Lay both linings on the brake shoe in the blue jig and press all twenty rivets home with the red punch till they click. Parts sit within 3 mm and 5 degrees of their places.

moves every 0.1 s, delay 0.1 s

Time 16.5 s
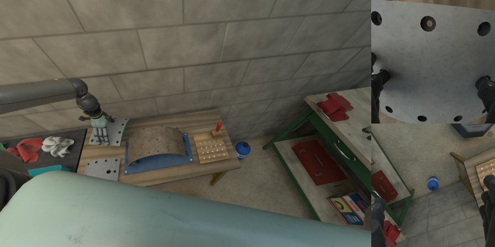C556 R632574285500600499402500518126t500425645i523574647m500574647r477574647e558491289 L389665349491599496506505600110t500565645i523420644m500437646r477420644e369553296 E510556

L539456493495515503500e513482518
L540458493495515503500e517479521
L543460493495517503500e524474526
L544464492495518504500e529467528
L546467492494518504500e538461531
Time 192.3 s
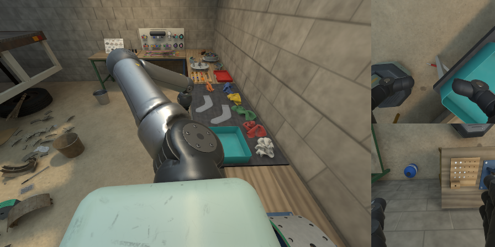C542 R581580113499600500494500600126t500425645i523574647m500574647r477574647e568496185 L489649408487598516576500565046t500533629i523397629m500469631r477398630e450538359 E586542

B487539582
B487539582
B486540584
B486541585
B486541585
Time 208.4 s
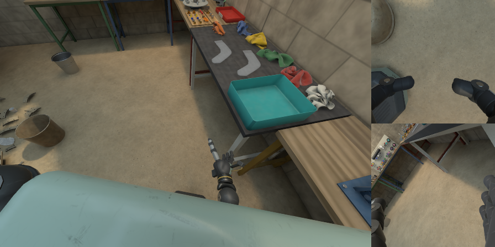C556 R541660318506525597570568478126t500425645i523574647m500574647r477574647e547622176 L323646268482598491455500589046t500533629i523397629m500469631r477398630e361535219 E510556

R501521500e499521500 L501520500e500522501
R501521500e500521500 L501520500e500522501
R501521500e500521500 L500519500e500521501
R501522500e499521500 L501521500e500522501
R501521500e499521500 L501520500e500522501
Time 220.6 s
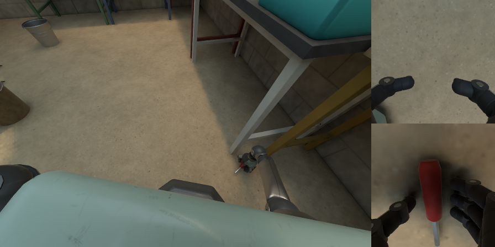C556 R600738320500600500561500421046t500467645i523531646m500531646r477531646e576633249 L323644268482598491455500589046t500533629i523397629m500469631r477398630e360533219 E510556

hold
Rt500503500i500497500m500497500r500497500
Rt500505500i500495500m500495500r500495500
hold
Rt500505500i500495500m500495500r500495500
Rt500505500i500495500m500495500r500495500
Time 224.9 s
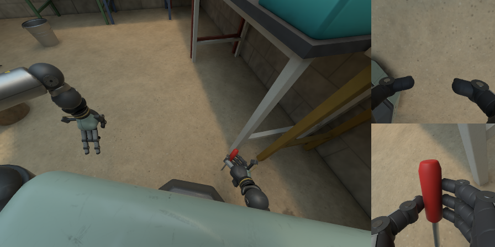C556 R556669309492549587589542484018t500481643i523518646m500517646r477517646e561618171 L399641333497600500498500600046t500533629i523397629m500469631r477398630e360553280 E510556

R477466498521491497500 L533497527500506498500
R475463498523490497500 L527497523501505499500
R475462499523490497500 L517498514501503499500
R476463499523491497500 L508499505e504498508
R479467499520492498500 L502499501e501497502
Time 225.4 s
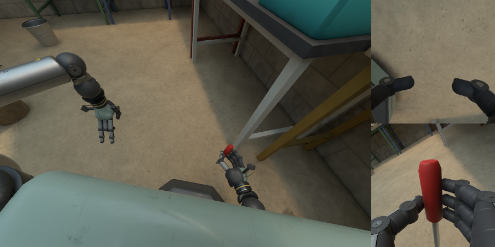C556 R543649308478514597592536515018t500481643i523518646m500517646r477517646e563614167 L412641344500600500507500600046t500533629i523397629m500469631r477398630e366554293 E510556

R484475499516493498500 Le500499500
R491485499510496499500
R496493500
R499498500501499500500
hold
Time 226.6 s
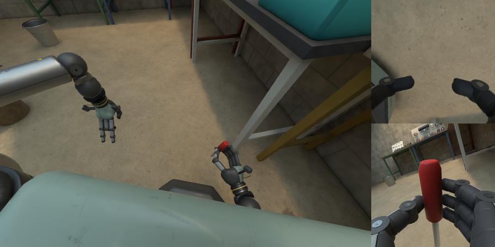C556 R537640308470495595591529530018t500481643i523518646m500517646r477517646e566615169 L412641345500600500506500600046t500533629i523397629m500469631r477398630e366554292 E510556

hold
R500498499 L501498499
R500496499 L501496499
R500493500e500495500 L500492500e500492500
R500490500t500540474i500473487e500490501 L500489500e500487500
R500487499e500486501 L500486499e500486500
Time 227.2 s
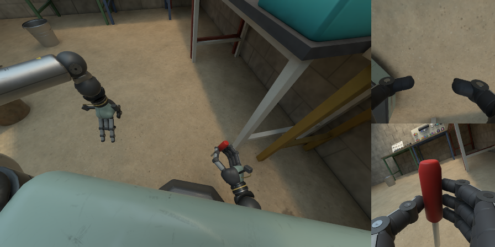C556 R537639308470495595591529530018t500481644i523518646m500517646r477517646e566615169 L412640345500600500506500600046t500533629i523397629m500469631r477398630e366553292 E510556

R501484499e500484500 L500484499e500484500
R501480500e500482500 L500480500e500481500
R500478500e500480500 L501477500e500480500
R500475500e500478499 L501474499e500479500
R500474499e500478499 L500474499e500478500
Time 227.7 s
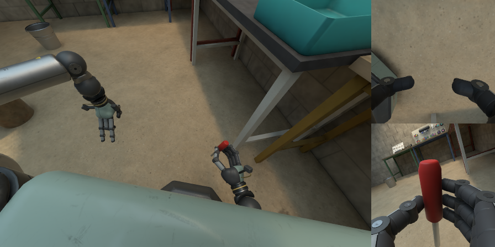C556 R537639308470495595591529530018t500481644i523518646m500517646r477517646e566615168 L412640345500600500506500600046t500533629i523397629m500469631r477398630e366553292 E510556

R501477499e500479499 L500477500e500479500
R501479499e500480500 L500478500e500480500
R500479500e500480500 L501479499e500480500
R500478499e500479500 L501478499e500479500
R500479499e500480500 L500479499e500480500
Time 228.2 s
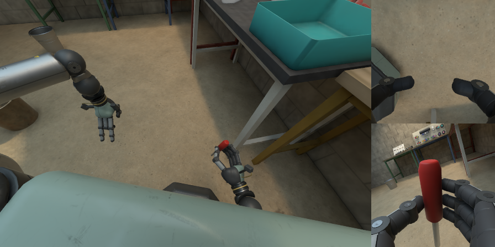C556 R537638308470495595591529530018t500481644i523518646m500517646r477517646e566615168 L412639344500600500506500600046t500533629i523397629m500469631r477398630e366553292 E510556

R501480499e500480500 L500480500e500481500
R501480500e500480501 L500479500e500480500
R500480500e500479501 L501479500e500479501
R500479499e500479500 L501478499e500478500
R501479499e500480500 L500479499e500479500
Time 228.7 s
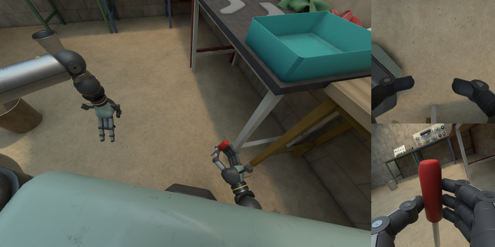C556 R537638308470495595591529530018t500481644i523518646m500517646r477517646e566615168 L412639345500600500506500600046t500533629i523397629m500469631r477398630e366553292 E510556

R501479499e500480500 L500479499e500480500
R500478500e500480500 L501478499e500480500
R500478500e500480500 L501478499e500480500
R500479499e500480500 L500479500e500480500
R501480499e500480500 L500480500e500481500
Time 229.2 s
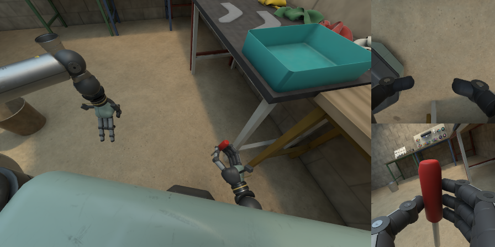C556 R537638308470495595591529530018t500481644i523518646m500517646r477517646e566615168 L412639345500600500506500600046t500533629i523397629m500469631r477398630e366553292 E510556

R501480499e500480500 L501479499e500480500
R500480499t500539475m500473487r500473487e500480500 L501479499e500480500
R500480499e500480500 L500479499e500480500
R500479499e500480501 L500479499e500480500
R501478500e500480500 L501478499e500480500
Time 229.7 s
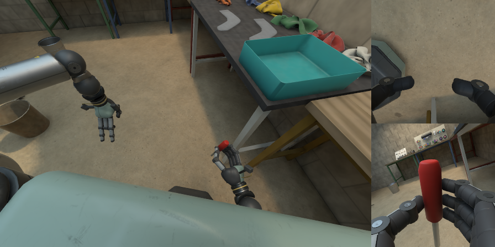C556 R537638308470495595591529530018t500481644i523517646m500517646r477517646e566615168 L412639344500600500506500600046t500533629i523397629m500469631r477398630e366553292 E510556

R501479500e500480500 L501478500e500479501
R501480499e500480501 L501479500e500479501
R500479499e500480500 L500479499e500480500
R500479499e500480500 L500480499e500481500
R500479499e500480500 L500479499e500480500
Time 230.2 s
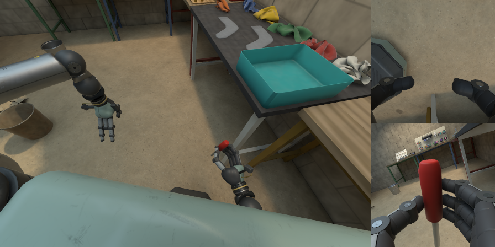C556 R537638308470495595591529530018t500481644i523517646m500517646r477517646e566615168 L412639345500600500506500600046t500533629i523397629m500469631r477398630e366553292 E510556

R501479499e500480500 L501478499e500479500
R501480499e500480500 L501479499e500480500
R501479499e500480500 L501479499e500480500
R500479500e500480501 L500479499e500480500
R500479499e500480501 L500478499e500480500
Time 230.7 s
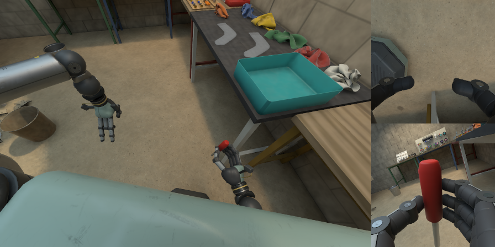C556 R537638308470495595591529530018t500481644i523517646m500517646r477517646e566615168 L412639344500600500506500600046t500533629i523397629m500469631r477398630e366553292 E510556

R501479499e500480500 L501479499e500480500
R501480499e500480500 L501479500e500480501
R501479499e499480500 L501478500e500479501
R500480499e499481500 L500479499e500480500
R500480499e500481500 L501480499e500481500
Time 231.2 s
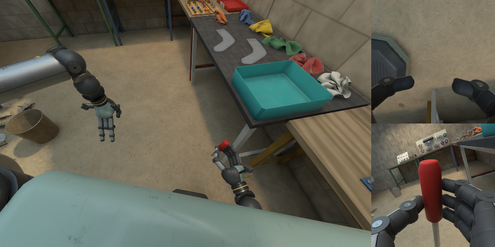C556 R537638308470495595591529530018t500481644i523517646m500517646r477517646e566615168 L412639345500600500506500600046t500533629i523397629m500469631r477398630e366553292 E510556

R501481499e500481501 L501482499e500482500
R501484499e500481502 L501483499e500482500
R501487499e500484502 L500486499e500483500
R501491499e500489501 L500490499e500489500
R500493500e500494501 L501493499e500494500
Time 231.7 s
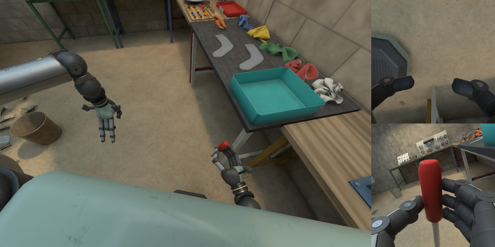C556 R537640308470495595591529530018t500481644i523517646m500517646r477517646e566615169 L412641345500600500506500600046t500533629i523397629m500469631r477398630e366554292 E510556

hold
hold
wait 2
R501498499 L500497499
R501495499e500496500 L500495499e500496500
R501490499e500491500 L501490499e500491500
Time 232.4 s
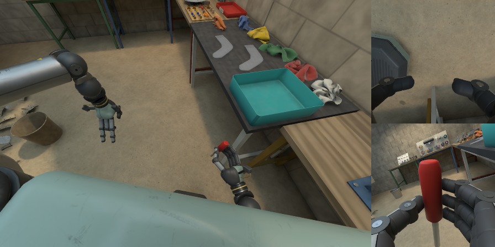C556 R537640308470495595591529530018t500481644i523517646m500517646r477517646e566615169 L412641344500600500506500600046t500533629i523397629m500469631r477398630e366553292 E510556

R501486499t500539477e500487500 L501486499e500487500
R501483499e500484500 L501482499e500483500
R500479499e500481500 L501479499e500481500
R500476499e500479499 L501475499e500479500
R501474499e500478499 L500473499e500478500
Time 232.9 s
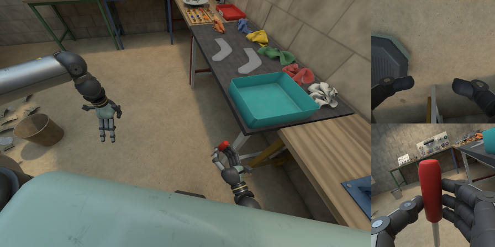C556 R537639308470495595591529530018t500481644i523517646m500517646r477517646e566614168 L412640344500600500506500600046t500533629i523397629m500469631r477398630e366552292 E510556

R501475498e500478499 L500475499e500478500
R501477498e500479500 L501477499e500479500
R501479499e500480500 L501479499e500480500
R501479499e500480501 L501479499e500480500
R500480499e500480501 L501479499e500479500
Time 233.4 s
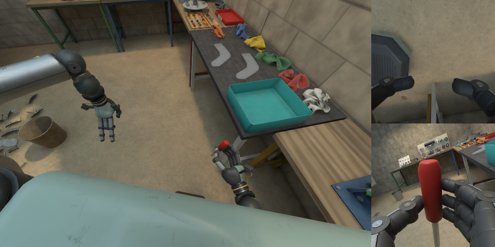C556 R537638308470495595591529530018t500481644i523517646m500517646r477517646e566614168 L412639344500600500506500600046t500533629i523397629m500469631r477398630e366552292 E510556

R500479499e500480501 L500479499e500479500
R501477499e500479500 L500477499e500479500
R501479499e500479500 L501478499e500480500
R501479499e500480500 L501478499e500479501
R501478499e500480500 L501478499e500479500
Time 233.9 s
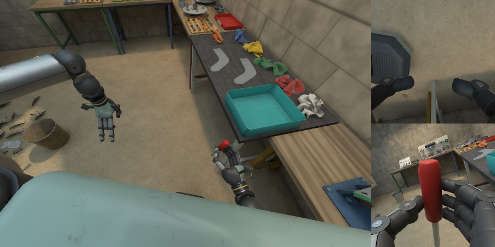C556 R537638308470495595591529530018t500481644i523517646m500517646r477517646e566614168 L412639344500600500506500600046t500533629i523397629m500469631r477398630e366552292 E510556

R501480499e500480500 L501479499e500480500
R500479499e500480500 L501479498e500480500
R500479499e500480500 L501479499e500480500
R501480499e500480500 L500479499e500480500
R501480499e500480500 L500479499e500480500
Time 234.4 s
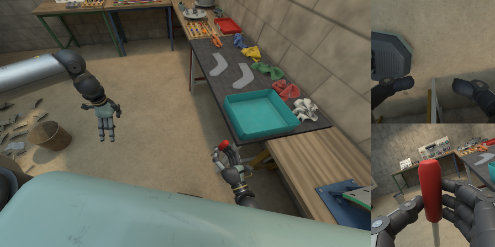C556 R537638308470495595591529530018t500481644i523517646m500517646r477517646e566614168 L412639344500600500506500600046t500533629i523397629m500469631r477398630e366552292 E510556

R501478499e500480500 L501478499e500480500
R501479499e500480500 L501479499e500480501
R501479498e500480500 L501479499e500480501
R501479499e500480500 L501479499e500480500
R501479499e500480500 L501478499e500480500
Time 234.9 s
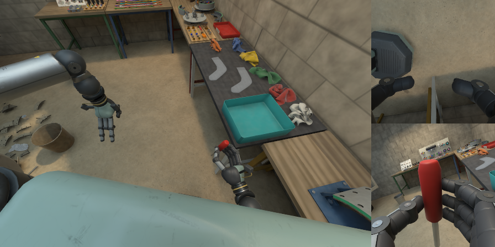C556 R537638308470495595591529530018t500481644i523517646m500517646r477517646e566614168 L412639345500600500506500600046t500533629i523397629m500469631r477398630e366552292 E510556

R500480499e499480500 L501479499e500480500
R500479498e499479500 L501479499e500479500
R501478499e500479500 L501478498e500479500
R501480499e500480501 L501479498e500480500
R501483499e500480501 L501482499e500480501
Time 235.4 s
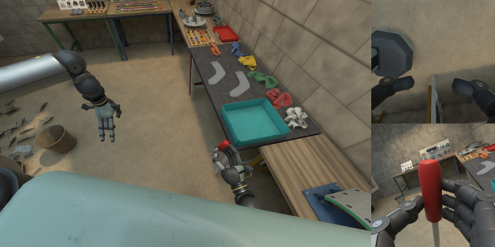C556 R537638308470495595591529530018t500481644i523517646m500517646r477517646e566614168 L412639344500600500506500600046t500533629i523397629m500469631r477398630e366552292 E510556

R501487498e500483502 L501487499e501483501
R501491499e500489501 L500491499e500489500
R501495499
L501497498
hold
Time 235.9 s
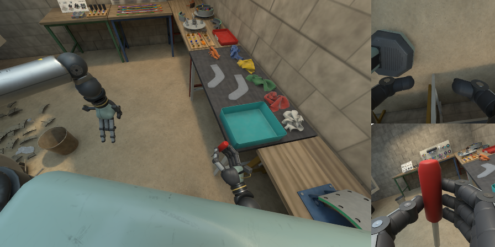C556 R537640308470495595591529530018t500481644i523517646m500517646r477517646e566615168 L412641345500600500506500600046t500533629i523397629m500469631r477398630e366554292 E510556

hold
hold
B500499499
L501499499 B501497493
B502494484
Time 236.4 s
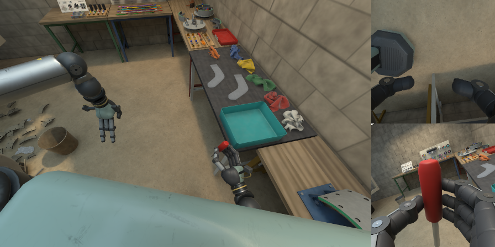C556 R537640308470495595591529530018t500481644i523517646m500517646r477517646e567615168 L412641344500600500506500600046t500533629i523397629m500469631r477398630e367554292 E510556

B504490475
B505485466
B506481458
B506478449
B507476442
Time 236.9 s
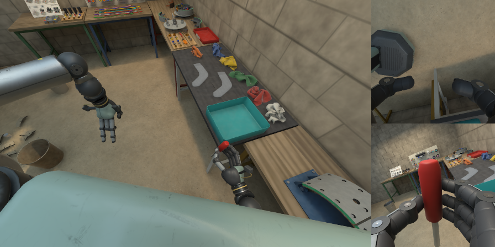C556 R537640308470495595591529530018t500481644i523517646m500517646r477517646e567615168 L412641344500600500506500600046t500533629i523397629m500469631r477398630e367554292 E510556

B508473436
B509470431
B509469426
B509468423
B509466420
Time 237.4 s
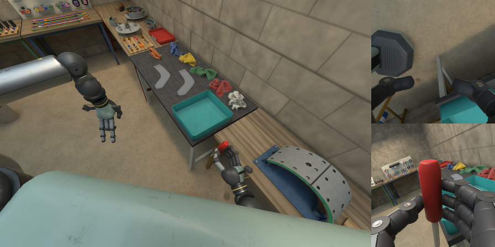C556 R537640308470495595591529530018t500481644i523517646m500517646r477517646e566615168 L412641344500600500506500600046t500533629i523397629m500469631r477398630e366554292 E510556

B509464418
B509464418
B509465419
Rt500539477i500472486m500473486 B509467421
B509469425
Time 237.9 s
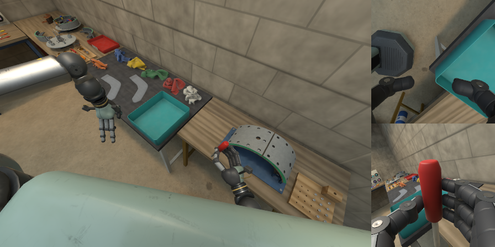C556 R537640308470495595591529530018t500481644i523517646m500517646r477517646e566615168 L412641344500600500506500600046t500533629i523397629m500469631r477398630e365554292 E510556

B509470429
B508471433
B507474440
B507478447
B506481454
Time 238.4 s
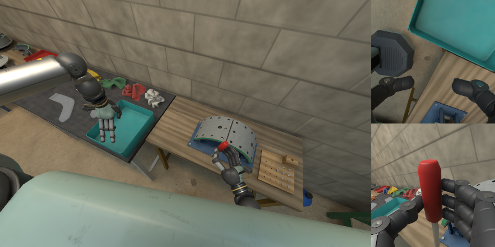C556 R536640308470495595591529530018t500481644i523517646m500517646r477517646e565615168 L412641344500600500506500600046t500533629i523397629m500469631r477398630e365554292 E510556

B505484462
B504488471
B503492480
B501496490
hold
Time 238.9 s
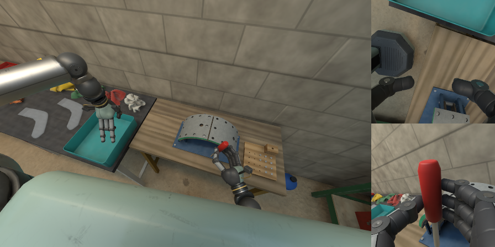C556 R536640308470495595591529530018t500481644i523517646m500517646r477517646e565615168 L412641344500600500506500600046t500533629i523397629m500469631r477398630e365554292 E510556

hold
hold
hold
hold
hold
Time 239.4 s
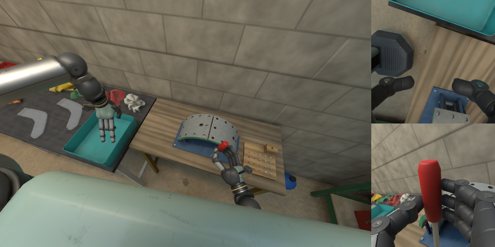C556 R537640308470495595591529530018t500481644i523517646m500517646r477517646e566615168 L412641344500600500506500600046t500533629i523397629m500469631r477398630e366554292 E510556

hold
hold
hold
R514502502500502499500
R530506506500504498500
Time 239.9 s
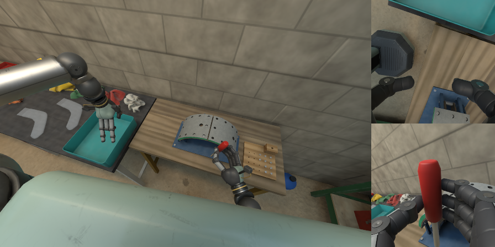C556 R539640309471495596591528529018t500481644i523517646m500517646r477517646e567615169 L412641344500600500506500600046t500533629i523397629m500469631r477398630e366554292 E510556

R546509510500506496500
R556511513500507495500
R560512515500508495500
R562512515499508495500
R561512515499508495500
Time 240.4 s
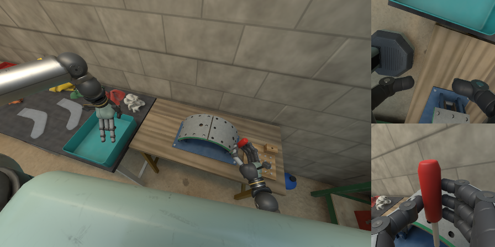C556 R568647316483498599596520517018t500481644i523517646m500517646r477517646e573619174 L412641344500600500506500600046t500533629i523397629m500469631r477398630e366554292 E510556

R560512515500508495500
R561512515500509494500
R560512514499509494500
R560512514499508495500
R561512515500508495500e519507524
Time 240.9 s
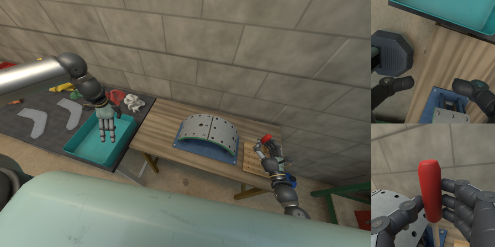C556 R601654324498500600599510502018t500481644i523517646m500517646r477517646e581623185 L412641344500600500506500600046t500533629i523397629m500469631r477398630e366554292 E510556

R560512515500508495500
R558512515499508495500
R555510514499508495500
R548510512499507496500
R530513507500505497500
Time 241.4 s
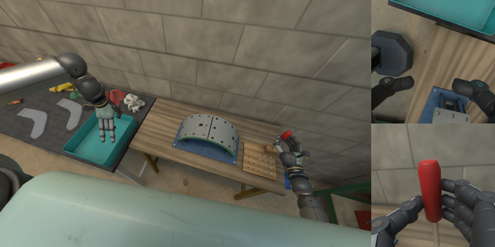C556 R631661332511500599599501489018t500481644i523517646m500517646r477517646e590626199 L412641344500600500506500600046t500533629i523397629m500469631r477398630e365554292 E510556

R513516502
R503519500
R500519500
R499519499
R500517499
